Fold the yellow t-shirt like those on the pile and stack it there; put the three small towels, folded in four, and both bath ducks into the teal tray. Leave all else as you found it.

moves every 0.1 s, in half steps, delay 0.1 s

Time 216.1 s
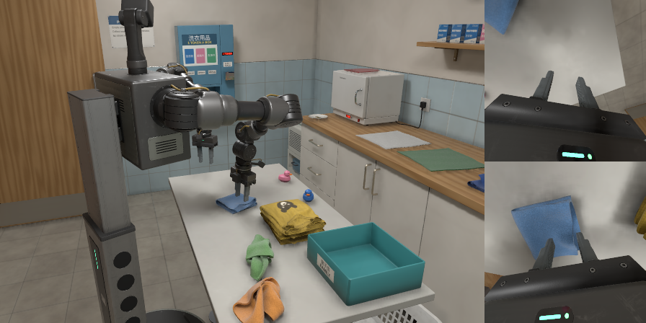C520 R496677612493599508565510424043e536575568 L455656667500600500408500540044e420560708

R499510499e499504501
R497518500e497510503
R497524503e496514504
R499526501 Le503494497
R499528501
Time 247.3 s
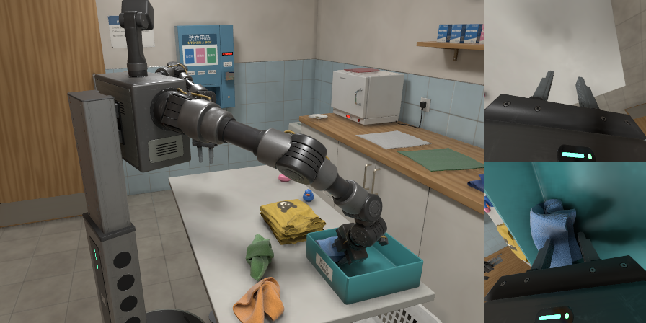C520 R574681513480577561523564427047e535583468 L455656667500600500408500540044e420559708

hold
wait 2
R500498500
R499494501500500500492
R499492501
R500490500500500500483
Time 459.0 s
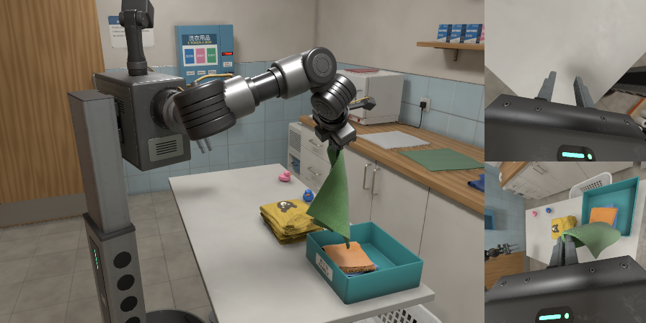C520 R559581485521571567548552429003e481543429 L456646678538587470438501422035e375562718

R504500510499502499500 L501500499
R512498520 L503498497500498497500
R519498532497502497500 L504498496
R525498543499502496500 L504498496499498496500
R531500555497502494500 L504500496497498497500
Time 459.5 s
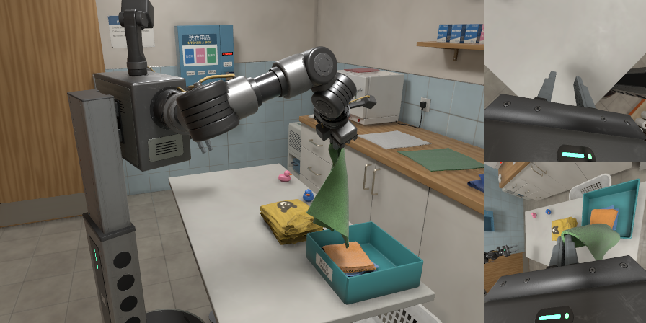C520 R560581488522572566548551429003e483544430 L457646677540587471439501421035e375562718

R535498565496504493500 L504498496497498497500
R539498574494504492500 L507498496497496494500
R542496583496504490500 L508498494497496494500
R539498586496504490500e573532529 L507498493497496494500
R538498587496506490500 L507496493497496494500
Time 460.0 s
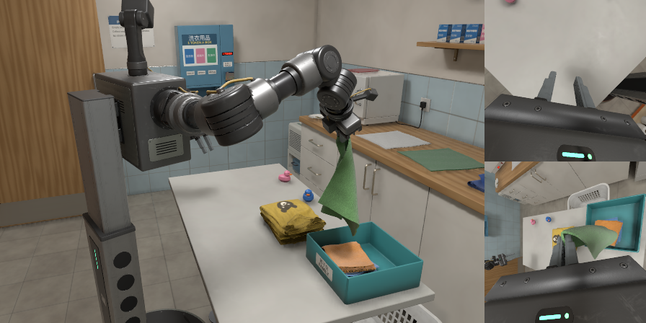C520 R569580504528573563549546426003e496547434 L458646676543585470441502420035e374563718

R534498586496504490500 L508496491497496494500
R530498584496504490500 L508496491496496493500
R524498585496504490500 L508496491496496493500
R521498585494504492500e589556572 L508498491496496493500
R517498583494504492500 L510498490496496493500
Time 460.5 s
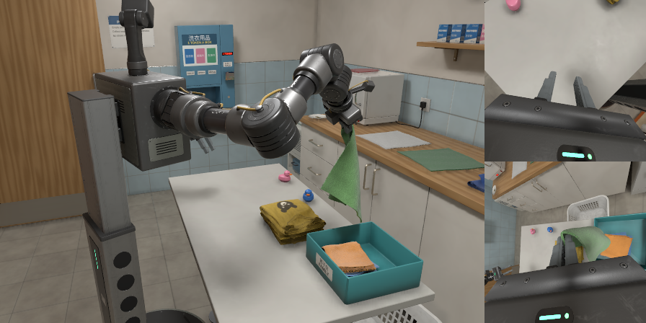C520 R577580525535572559549539422003e516558445 L460645674549582469443502418035e373565718

R514498583494504492500 L513496490496494493500
R508498583494504489500 L511496491497494492500
R503496581494504489500e538478550 L510494490496494490500
R494496578496504490500e535472550 L508496489496496490500
R488496578496504490500e535472553 L511494489494496492500
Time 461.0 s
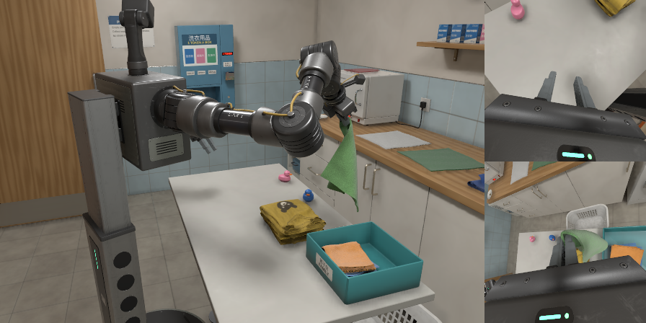C520 R580580545543572555550532419003e532561461 L463644671555577468447503415035e372567717

R484500577494504494500e535470556 L513496490496494493500
R480502578496502499500e532464559 L513496490494494492500
R474500578496500504500e531460563 L511496489496494490500
R467500577496498510500e528458566 L510494490496494490500
R463500578496496513500e524454565 L511494489496494490500
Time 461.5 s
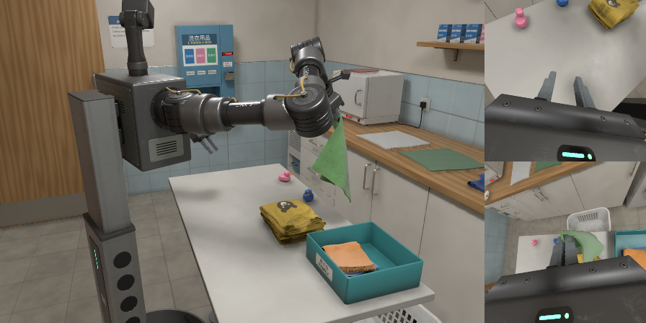C520 R577580564546573551549528417003e540553475 L466643669562572468451503413035e371570717

R462502580497496514500e518452562 L513496490494494492500
R462502583499496513500e514448566 L511496489494494492500
R460502581497498511500e511446569 L511496489496494493500
R457500581497498511500e507444571 L511494489497494492500
R456500580496498513500e501442571 L511494489496496490500
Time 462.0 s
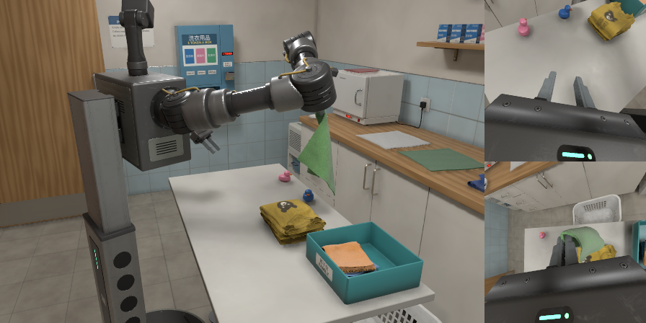C520 R568580584536578551548531418003e544541491 L468642666568566468456502410035e370572717

R456502577496496513500e495442571 L510496490496496490500
R456500577496496513500e493444571 L510496490494494492503
R454500576499496513500e493456571 L510494490496494493500
R454500573499498513500 L510494490496494493500
R454504567496498513500 L510496490497496492500
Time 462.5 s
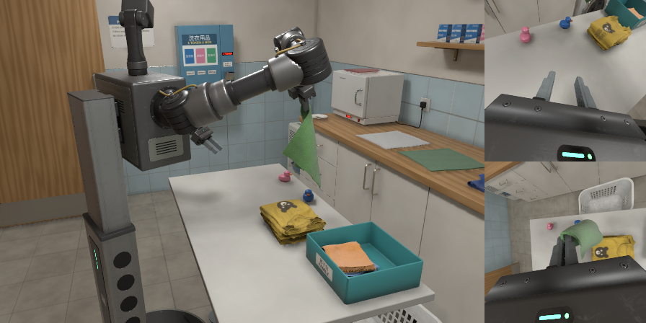C520 R557581603527583549547534418003e544528509 L471641663574560469460502408038e370576717

R454504564490500513500 L511496491497496492500
R447508563487500513500e481466588 L510496490496496493500
R444512560483500512500e473460591 L508496491496496493500
R439518555485500510500e472470587 L507496493496496493500
R436522549483502512500 L507496493496496493500
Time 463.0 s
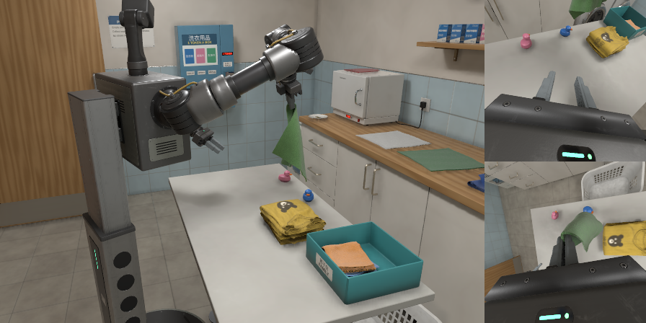C520 R545582619517589542544532416003e540521529 L474640661578555470463501407038e371579716

R430526546483502512500e470488588 L508496491497496494500
R429528545483502512500e463480584 L508496491497496494500
R430528541485500510500e463482576 L507498493497496494500
R435526535486500509500 L504498496
R445522528489500509500 L504498496499498496500
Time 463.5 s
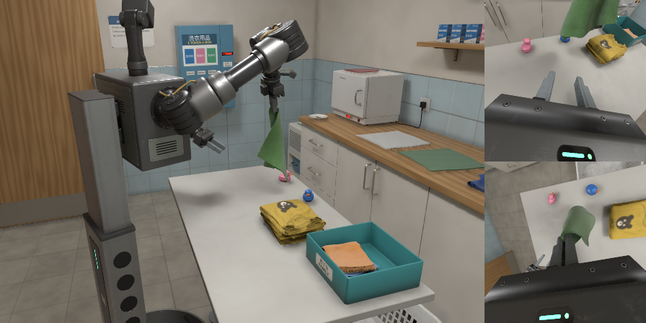C520 R529589630509595530540524412003e533517549 L476639660582550471467500406038e371582716

R455518520490502507500 L504496496499498496500
R466514515492500506500 L506498494
R475510512494500503500 L504498496499498499500
R486506506
hold
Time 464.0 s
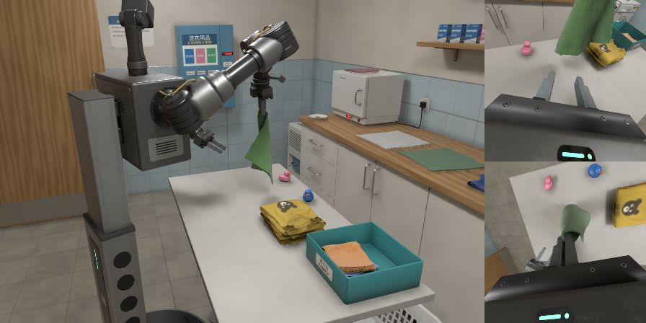C520 R519593636504597522539519410003e528518560 L477639659583547472468500405038e372584715

hold
hold
R501500499499500501500
R500500500
hold
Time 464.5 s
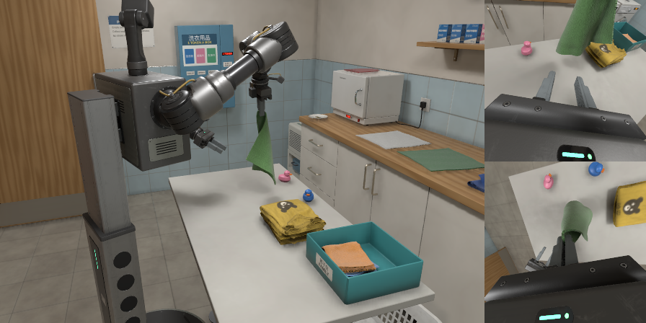C520 R518593636503598522539519410003e528519561 L477639659584547472468500405038e371584715

hold
hold
hold
hold
hold
